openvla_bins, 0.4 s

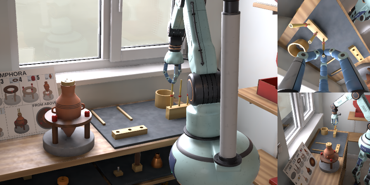R 166 -59 1949, -3 94 34, -72 21 -66, 3, tips 0 -10 146, 8 4 146, -8 5 146. Base. Camera 830, 4 -94 -35

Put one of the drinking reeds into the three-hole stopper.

126 74 105 127 128 129 0 128 128 128 128 128 128 128 128 128 128 128 128
